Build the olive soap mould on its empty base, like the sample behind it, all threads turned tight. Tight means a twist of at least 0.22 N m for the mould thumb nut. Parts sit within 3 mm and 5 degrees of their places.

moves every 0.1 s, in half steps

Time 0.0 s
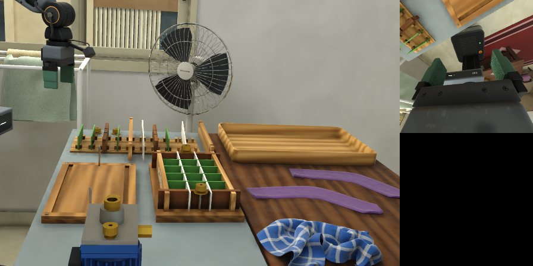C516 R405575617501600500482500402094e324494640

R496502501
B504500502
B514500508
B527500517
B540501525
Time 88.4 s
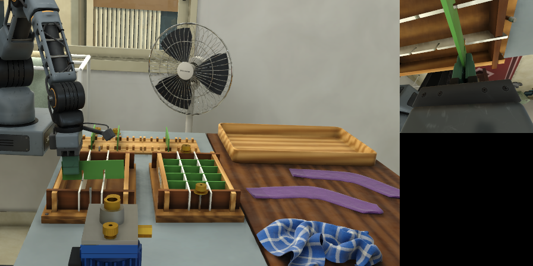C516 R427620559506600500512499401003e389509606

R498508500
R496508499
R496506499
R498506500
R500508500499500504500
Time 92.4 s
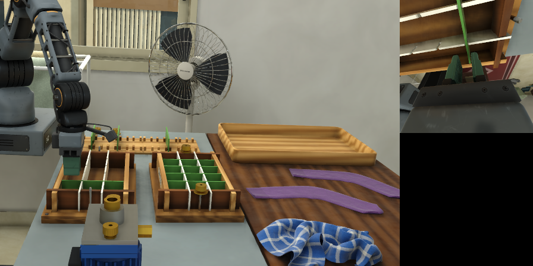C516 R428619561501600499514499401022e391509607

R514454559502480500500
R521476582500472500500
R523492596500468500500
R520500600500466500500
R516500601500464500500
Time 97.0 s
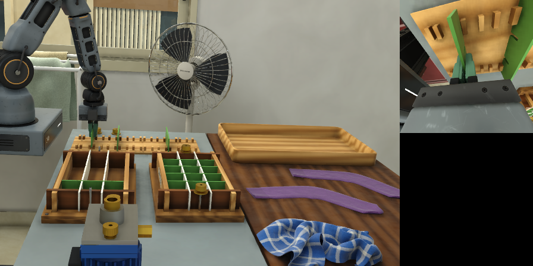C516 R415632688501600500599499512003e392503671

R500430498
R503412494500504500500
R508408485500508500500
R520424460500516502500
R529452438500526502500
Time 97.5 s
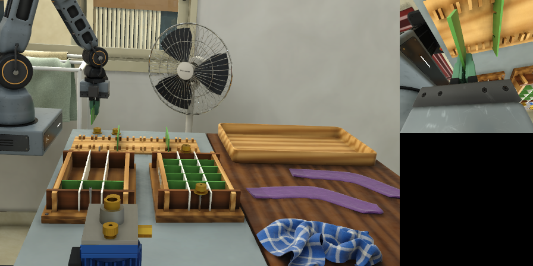C516 R418610682500600501600500503003e375494656

R537478423500532500500
R541494413500536500500
R539500409500538500500
R538502406500538500500
R534502406500540500500
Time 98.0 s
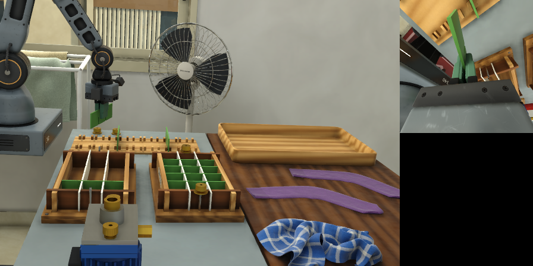C516 R429609659501600502595500469003e375493649

R532502406500540500500
R528502407498538498500
R526502405498538498500
R524500402500538500500
R522502404500538500500
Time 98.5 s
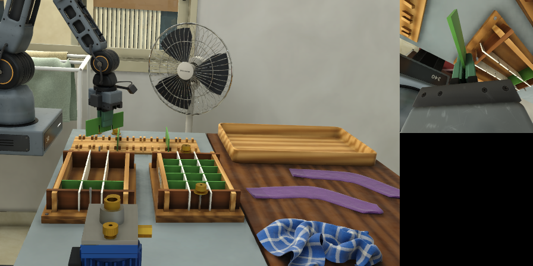C516 R436609634502600503578500438003e380494643

R518502404500538500500
R516502401500538500500
R512502401498538498500
R510502402498538498500
R508502400500540500500
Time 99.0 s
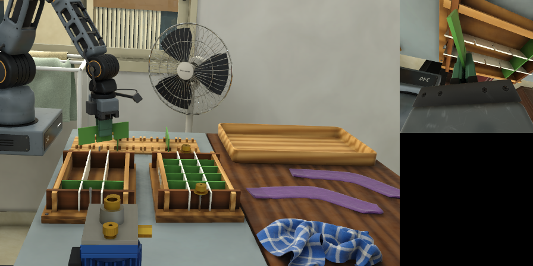C516 R439609610504600502555500416003e385496634

R506502400500540500500
R502502399498538500500
R498502401498538500500
R497508407500536498500
R496516417500532498500
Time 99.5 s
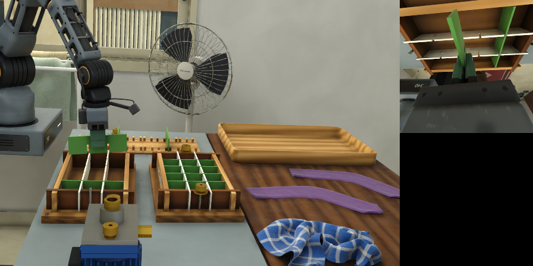C516 R439610582506600502520500402003e389501622

R496530441498522500500
R499542465498512500500
R500538486500506500500
R499526496
R500512500
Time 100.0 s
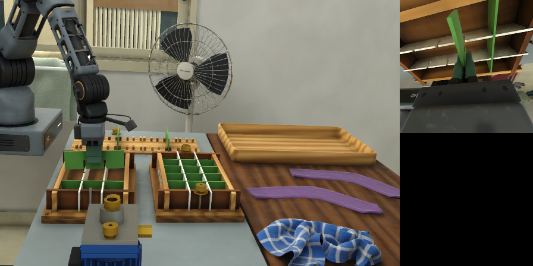C516 R439618575506600501511500401003e393506615

R500504500
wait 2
R500500500
R500502500498500500500
R500504500
R500504500
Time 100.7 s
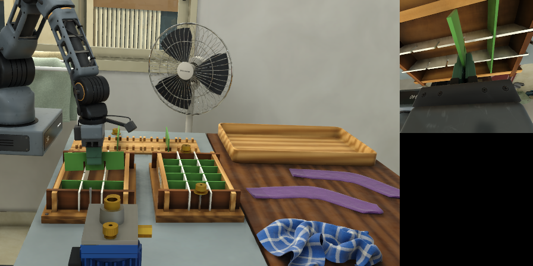C516 R439618575506600500511499401003e394506614

R502504500
R502506500
R498508500
R496508499
R496506499
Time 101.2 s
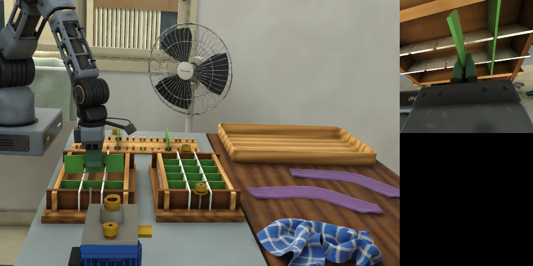C516 R439620575506600500511499401003e394507614

R498508502500498502500
R500510502499498504500
R502510500499500506500
R502510500499500506500
R502510500499500504500
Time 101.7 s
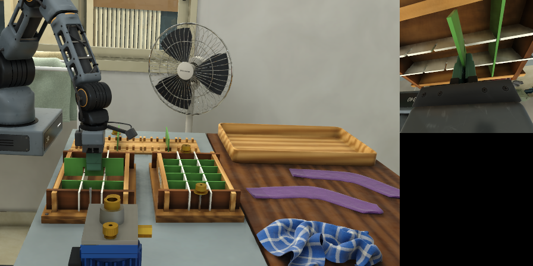C516 R439623575503600500512499401003e396509613

R502510500499500504500
R502510500
R500510500
R500510500
R500510500
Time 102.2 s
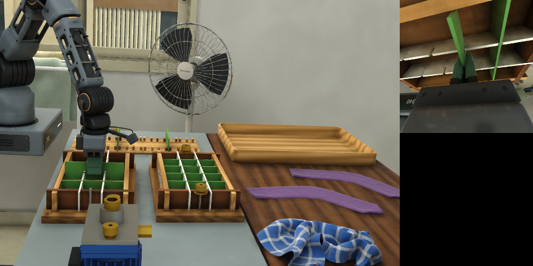C516 R439626575500600499512499401003e398510612

R500510500
R500510500
R500510500
R500512500
R500512500
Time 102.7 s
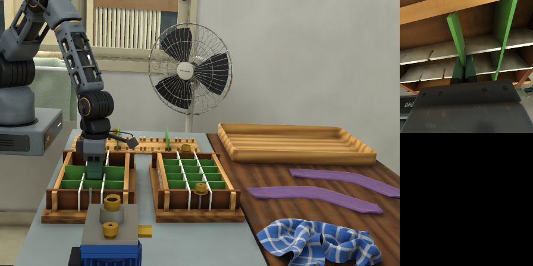C516 R439629575500600499512499401003e400512611

R500510500
R500510500
R500510500
R500510500
R500510500
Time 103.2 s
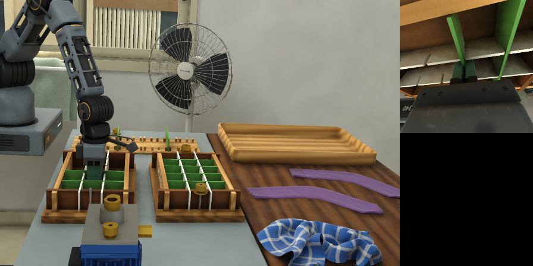C516 R439631575500600499512499401003e401514609

R500510500
R500508498500500500519
R500502500
hold
hold
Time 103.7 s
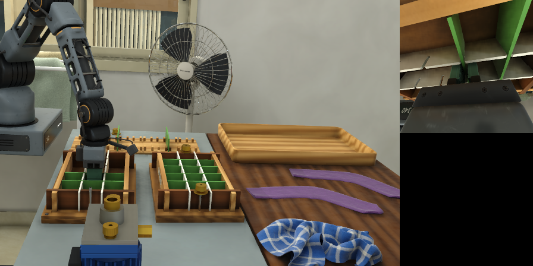C516 R439633575500600499512499401014e401514609

hold
hold
hold
hold
R500488500
R500474500
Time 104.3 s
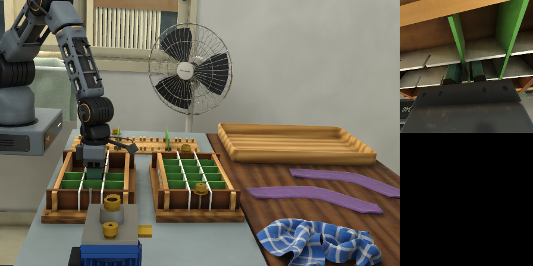C516 R439631575500600499512499401022e401514609

R500450500
R499432504
R499428520500492500500
R499436538500484500500
R499460563500476500500
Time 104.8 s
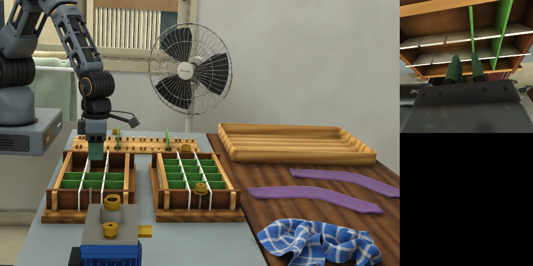C516 R439615581501600499520499402022e393505618

R500484585500468500500
R500496595500462500500
R498500595502462500500
R498500595502462500500
R500500597502462500500
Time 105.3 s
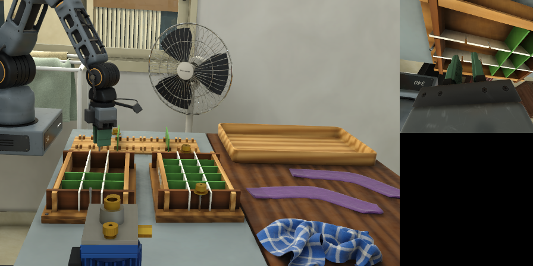C516 R438614607501600499552499415022e390499630

R500500599500462500500
R498502599500462500500
R498502599502462500500
R500500597502462500500
R500500597502462500500
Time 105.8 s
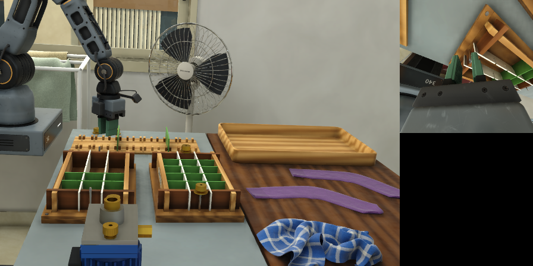C516 R438614631501600499577499436022e387496641

R500500597502462500500
R500500597500462500500
R500500597500462500500
R500500599502462500500
R500502599502462500500
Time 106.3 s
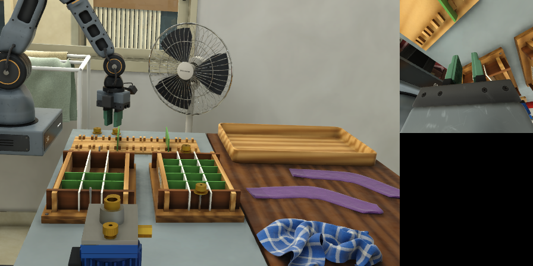C516 R438614657501600499594499467022e386496650

R500502599502462500500
R500500597502462500500
R501500593502464500500
R500504587502466500500
R501512575502472500500
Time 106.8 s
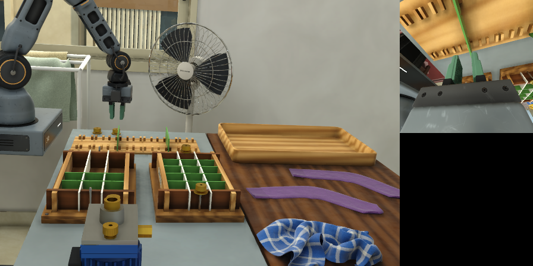C516 R437614684501600500600499503022e389498659

R502520557500478500500
R501522533500488500500
R502518514
R501510504502498500500
hold
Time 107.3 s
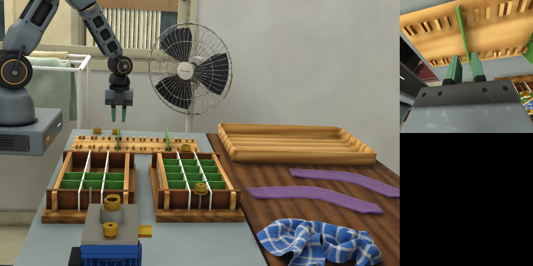C516 R437619691500600500599500512022e393501665

hold
R500510498
R500522498
R500542500
R500556500
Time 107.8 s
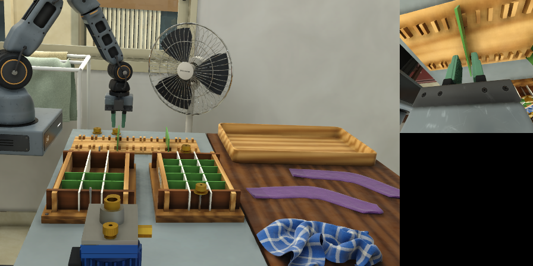C516 R437624690500600500599500512022e396503667

R500560500
R500552500500500498478
R500536500
R500522500
hold
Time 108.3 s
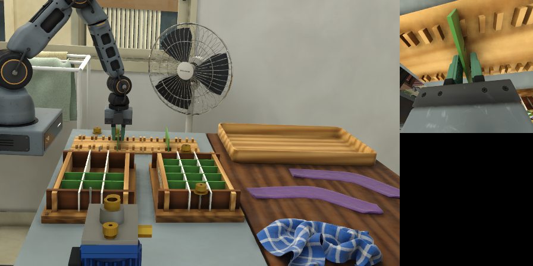C516 R437636690501600500599499512014e404510671

R500502500
hold
hold
hold
hold
R500490500
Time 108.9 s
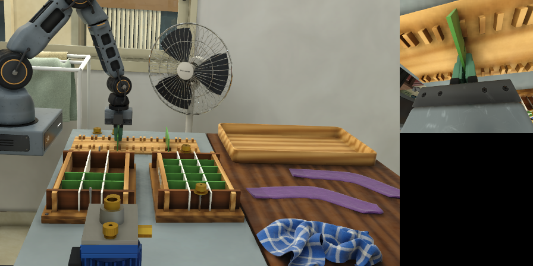C516 R437636690501600500599499512003e404510671

R500474500
R498450500
R498430498
R499414494500504502500
R500408484500508502500
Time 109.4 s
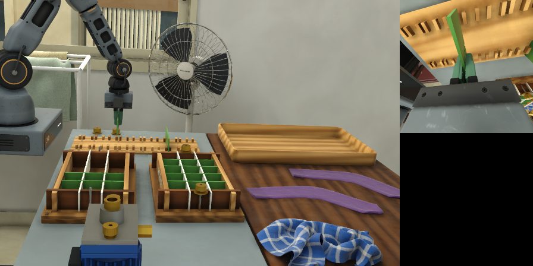C516 R437619690501600501600499510003e394502665

R499424462500516500500
R499448439500526500500
R499476425502534500500
R500494419502536500500
R500500417500538500500
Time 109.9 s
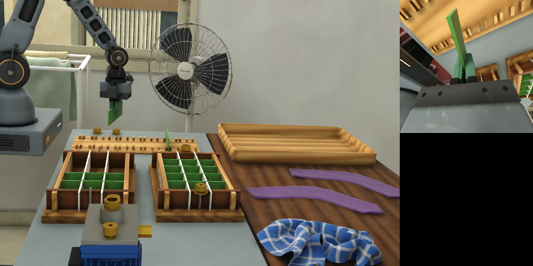C516 R437609672501600502598499483003e383496654

R500500417500538500500
R500500417500538500500
R500500417500538500500
R500502415500538500500
R500502417500536500500
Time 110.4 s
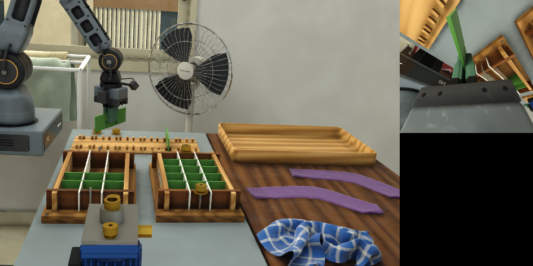C516 R437609651502600503588500452003e381494647

R500500415500536498500
R500500415498538498500
R502500415498538500500
R502500415500538500500
R500500415500538500500
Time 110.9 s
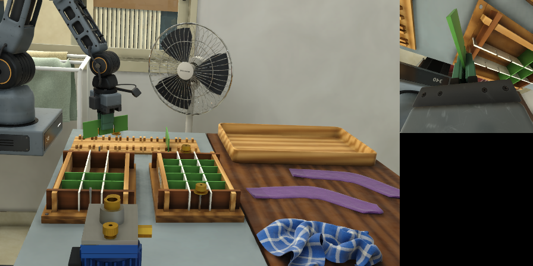C516 R437609627503600503563500423003e381495641

R500502415500538500500
R502502415500538498500
R500502415500538498500
R500500415498538500500
R502500415498536500500
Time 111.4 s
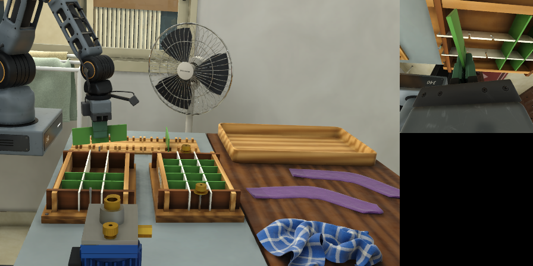C516 R437609606505600502535500407003e384496633

R501506421500534500500
R500514429500532500500
R501530450498522500500
R500542470498514500500
R500536486
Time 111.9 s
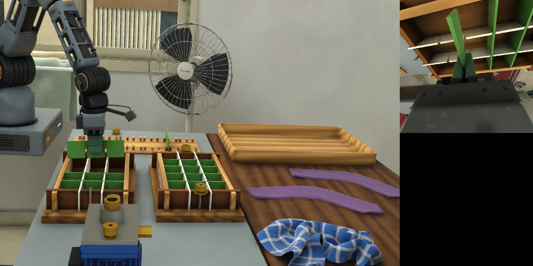C516 R437616590505600501511500401003e390501623

R501524496
R500512500
hold
hold
hold
R502502502500500498500
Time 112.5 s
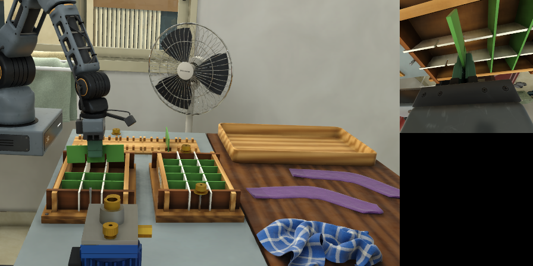C516 R437618590506600500511500401003e391502622

R504504503
hold
R502504500
R500506500
R500508500
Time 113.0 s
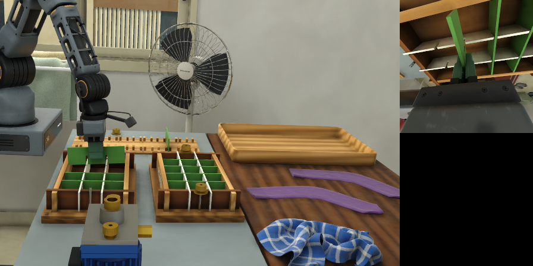C516 R437620590506600500511500401003e392503621

R498506500
R496506499
R496506499500500502500
R498508500
R502510500499500504500
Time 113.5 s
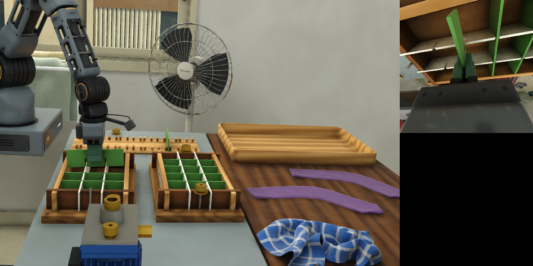C516 R437622590505600500511500401003e393503620

R502510500499500506500
R502510500499500506500
R502510500499500504500
R502510500
R500510500500500502500
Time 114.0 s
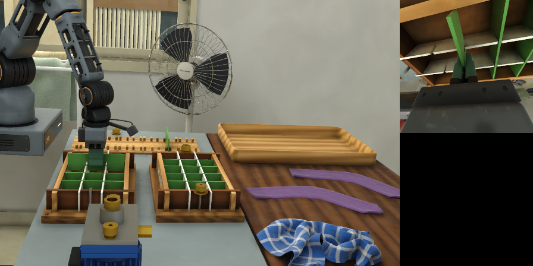C516 R437625590501600500511500401003e396505619

R500512500
R500512500
R500510500
R500510500
R500510500
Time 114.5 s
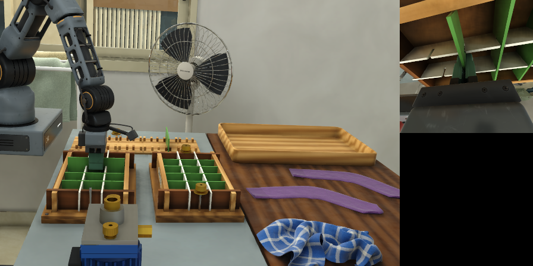C516 R437628590501600500511500401003e398507618

R500510500
R500510500
R500510500
R500510500
R500512500
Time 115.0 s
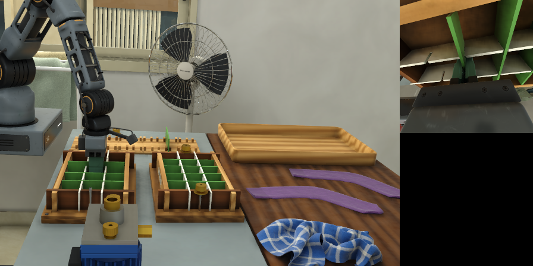C516 R437630590501600500511500401003e400509617

R500512500
R500510500
R500510500
R500510500500500500519
hold
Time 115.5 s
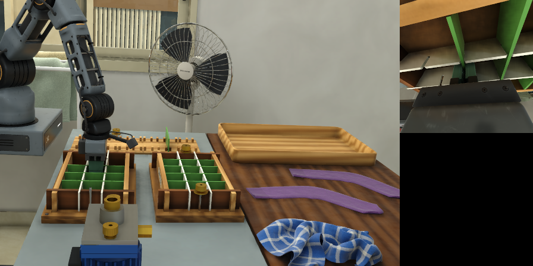C516 R437633590501600500511500401003e401510616

R500502500
hold
hold
hold
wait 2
R500488500
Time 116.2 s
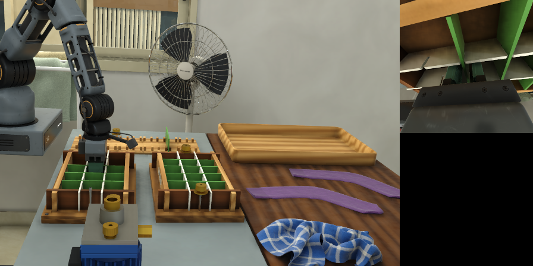C516 R437633590501600500511500401022e401510616

R500472500
R500450502
R499432504500498500500
R506426517500492500500
R515436535500486500500
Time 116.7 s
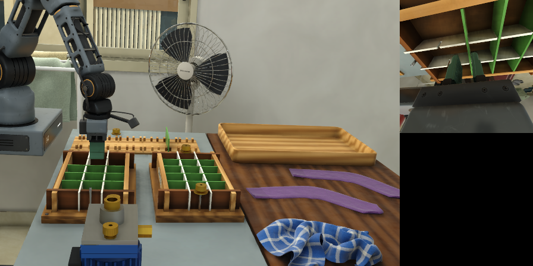C516 R437619592501600500514499401022e394503622

R526460558500476500500
R533482578500466500500
R536496588500462500500
R538500590502462500500
R538500590502462500500
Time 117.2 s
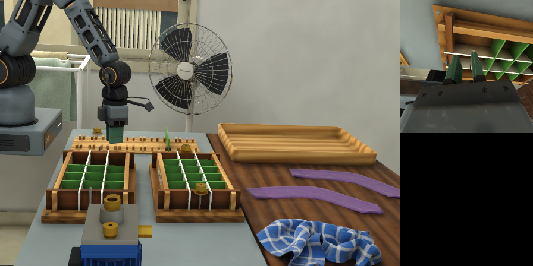C516 R447613614501600500546499411022e393500633

R538500590500462500500
R538500590500462500500
R538502590502462500500
R538502588502462500500
R540500589500462500500
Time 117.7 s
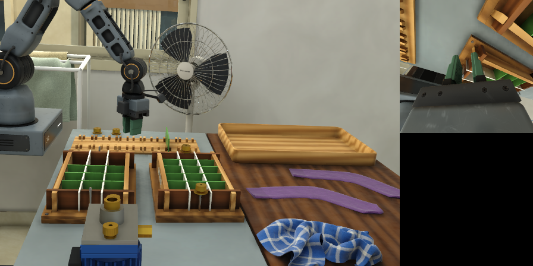C516 R457613639501600500574500433022e398501642

R538500590500462500500
R538500590502462498500
R538500588502462498500
R538500588500462500500
R538502590500462500500
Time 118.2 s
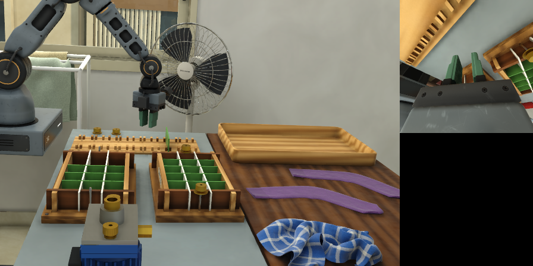C516 R467613663501600500593499463022e404506652

R538500590500462500500
R538500588502462500500
R538500588502462500500
R534500584500464498500
R531502579500466498500
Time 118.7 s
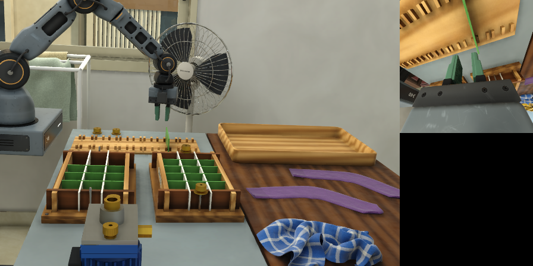C516 R477614687501600500600499498022e411513663

R527512565502472500500
R521522548502480500500
R512522528500488500500
R505518511
R502510502
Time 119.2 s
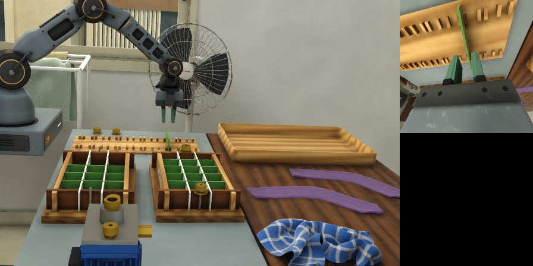C516 R481618696500600500599500512022e416520669

hold
R500500500
hold
R500502498
R500510498
R500522500
R500542500
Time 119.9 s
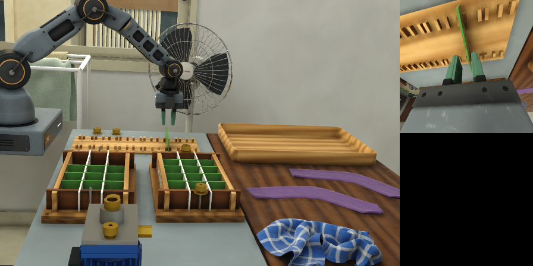C516 R481620696501600500599499511022e417522669

R502556500
R500560500
R500552500500498500478
R500538500
R500522498
